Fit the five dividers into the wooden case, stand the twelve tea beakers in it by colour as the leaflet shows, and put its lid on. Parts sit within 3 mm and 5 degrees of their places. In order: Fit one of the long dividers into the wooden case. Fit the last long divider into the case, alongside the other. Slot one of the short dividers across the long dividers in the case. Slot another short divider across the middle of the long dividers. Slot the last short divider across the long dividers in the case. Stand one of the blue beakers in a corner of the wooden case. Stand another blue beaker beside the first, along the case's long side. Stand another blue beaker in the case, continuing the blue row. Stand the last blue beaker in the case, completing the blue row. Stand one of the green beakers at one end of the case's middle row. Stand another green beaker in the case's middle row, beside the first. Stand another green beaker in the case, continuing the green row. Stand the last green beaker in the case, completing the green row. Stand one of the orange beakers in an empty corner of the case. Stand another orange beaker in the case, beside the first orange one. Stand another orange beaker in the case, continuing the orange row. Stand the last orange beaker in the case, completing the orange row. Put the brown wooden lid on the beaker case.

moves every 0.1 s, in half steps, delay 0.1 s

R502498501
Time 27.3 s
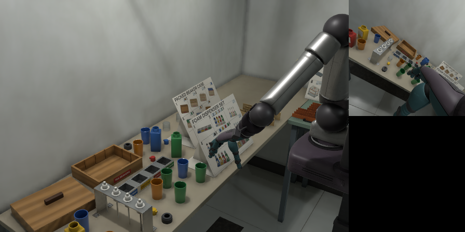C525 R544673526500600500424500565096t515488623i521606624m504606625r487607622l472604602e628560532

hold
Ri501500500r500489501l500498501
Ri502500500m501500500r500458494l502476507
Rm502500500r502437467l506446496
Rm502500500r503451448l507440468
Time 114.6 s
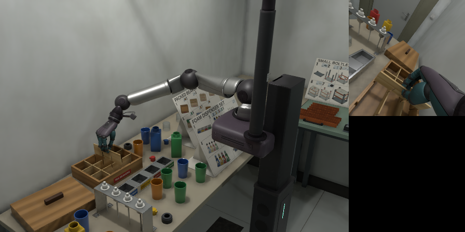C525 R420722627496599490436490424000t515539624i524553625m507553625r490543556l478542551e521651675

R503496503
R505496504i499494498
hold
hold
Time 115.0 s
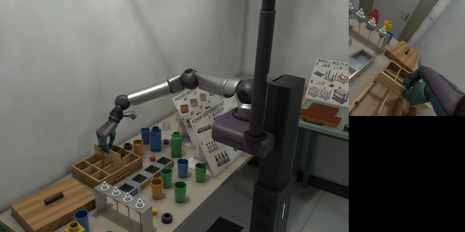C525 R420722627496599491436490424000t515539624i524553626m507553625r490543556l478542551e521651675

hold
hold
Rm499492495l501499501
hold
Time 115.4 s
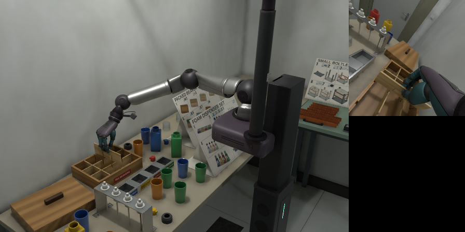C525 R420722627496599491436490424000t515539624i524553626m507553625r490543556l478542551e521651675

hold
Rl501499501
hold
Rm499492496l501499501
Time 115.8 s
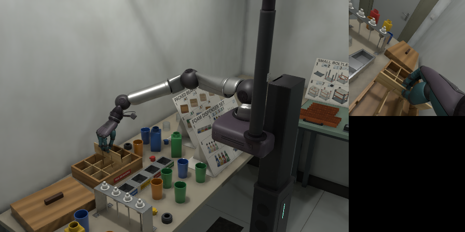C525 R420722627496599490436490424000t515539624i524553626m507553625r490543556l479540552e521651675

hold
hold
hold
R500500500499498498500
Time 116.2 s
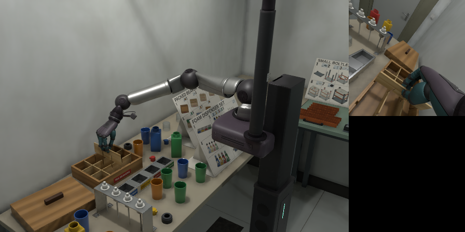C525 R420722627496599490436490424000t515539624i524553626m507553625r490543557l479540553e521651675

R500504500497496497500
R499506498495496494500
R501506498
R502506501
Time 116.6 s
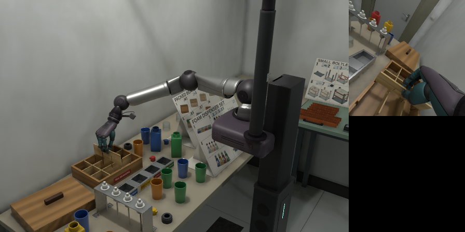C525 R420723627498599489437490423000t515539624i524553626m507553625r490543557l479540553e520652674

R502508499
R502508501500498500500
R501508498
R502506499
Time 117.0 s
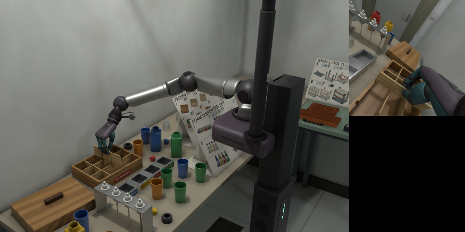C525 R420724627499599488438490422000t515539624i524553626m507553625r490543557l479540553e519653673

R502504499499498502500
R502504499
hold
R502504501
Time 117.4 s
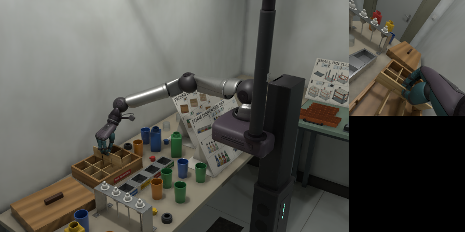C525 R420725627498599488439490422000t515539624i524553626m507553625r490543557l479540553e519654672

R501504502500502500500
R499506502
R499506502500504500500
R500504500502502501500
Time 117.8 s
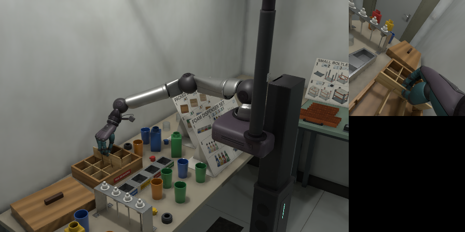C525 R419727627498599488438490422000t515539624i524553626m507553625r490543557l479540553e519655672

R502504501502502501500
R502502499501502502500
R502502499501502502500
R504502499501500502500
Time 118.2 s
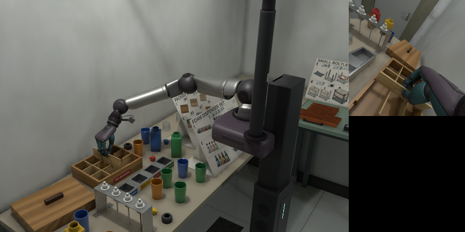C525 R419727627498599489437490423000t515539624i524553626m507553625r490543557l479540553e519655672

R504502499503498503500
R506504500503498505500
R507504498505500506500
hold
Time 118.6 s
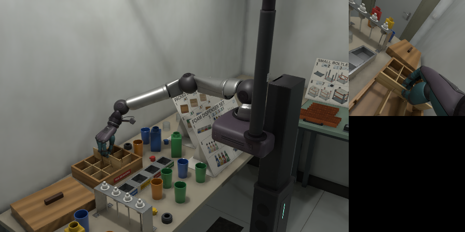C525 R419728626496599490438490422000t515539624i524553626m507553625r490543557l479540553e519655672

hold
hold
hold
R504498499
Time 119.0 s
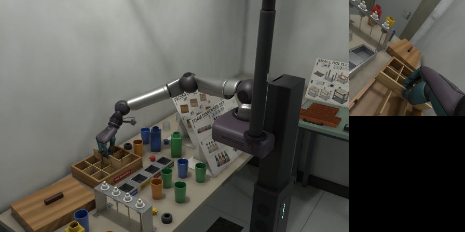C525 R420729626495600492438490422000t515539624i524553626m507553625r490543557l479540553e520655673

R504502499
R504508499
R504512499
R502512499
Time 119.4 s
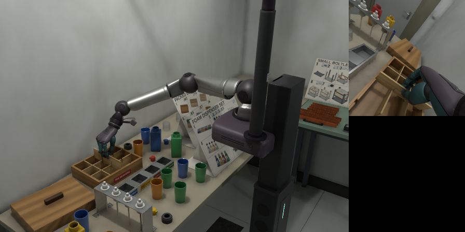C525 R420730626495600492438490422000t515539624i524553626m507553625r490543557l479540553e520655673

R502512499
R502512499
R504514499
R504512499
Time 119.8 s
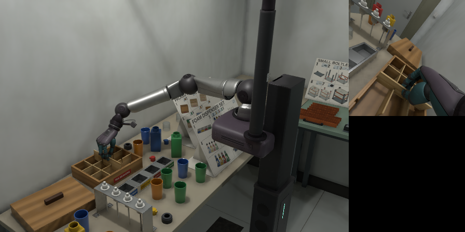C525 R420732626495600492438490422000t515539624i524553626m507553625r490543557l479540553e519657673

R504512501
R502512501
R502512501
R502512501
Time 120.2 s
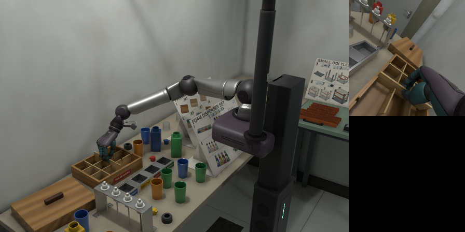C525 R420735626495600492438490422000t515539624i524553626m507553625r490543557l479540553e519658672

R504512501
R504514499
R504514499
R502512499
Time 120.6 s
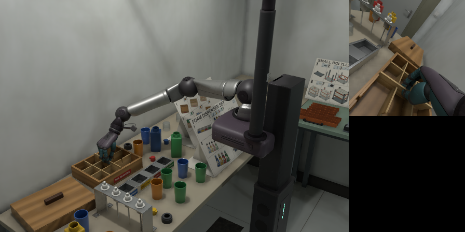C525 R420737626495599491438490422000t515539624i524553626m507553625r490543557l479540553e519660672

R502512501
R502510501
R504508501
hold
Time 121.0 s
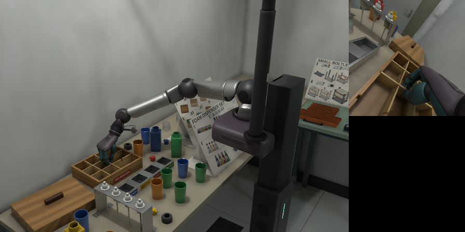C525 R420740626495600492438490422000t515539624i524553626m507553625r490543557l479540553e519661671

hold
hold
hold
hold
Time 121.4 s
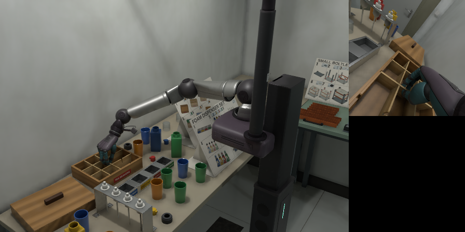C525 R420740626495599492438490422000t515539624i524553626m507553625r490543557l479540553e519661671

R502500499e503512497
Re503512497
hold
hold
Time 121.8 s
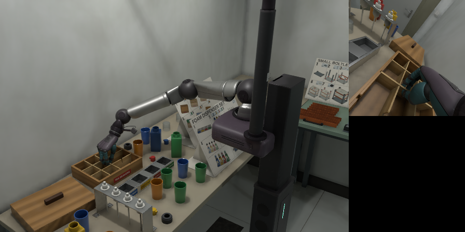C525 R420740626495599492438490422000t515539624i524553626m507553625r490543557l479540553e519663671

hold
Rt501509497i499496499m499495498l500499501
Rt500501500i500499500m500499500l500500501
Rt500498500i500502500m500502500l500501500
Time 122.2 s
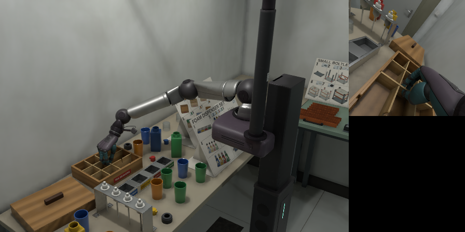C525 R420740626495600492438490422000t515539624i524554626m506553625r490543557l479539553e519663671

Rt500496500i500505500m500504500l500501500
Rt500495500i501510501m500506500r500499501l501500501
Ri500505500m500505500r500498504l500500503
Rt500499500r500499503l500500503
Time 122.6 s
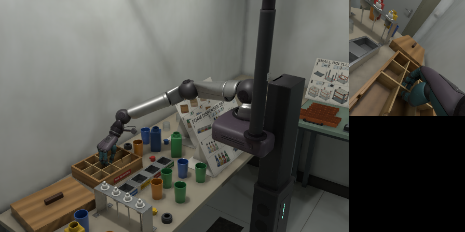C525 R420740626495600492438490422011t515534624i525561627m507558625r490542557l478540554e519663670

Ri499499499r500497504l500500503
Rr500499505
Rl501500502
R504492501r500501503
